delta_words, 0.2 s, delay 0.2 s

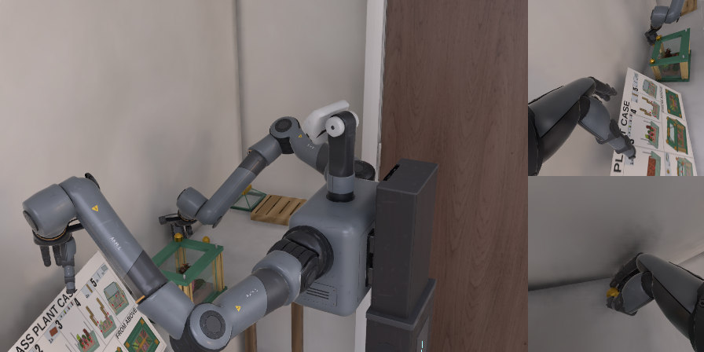R -284 968 1733, 0 100 0, -38 0 92, 17, tips 17 28 124, 25 61 125, 6 61 125, -13 41 57. L -422 682 1122, 0 100 1, 37 1 -93, 96, tips 17 13 122, 29 -106 123, 6 -107 125, -18 -107 121. Camera 1015, -1 39 92, 100 3 0

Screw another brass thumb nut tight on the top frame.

R right 12 up 82 near 61 ccw 27 close 15t501511497i499494498m500494498r500501499 L right 1 near 1
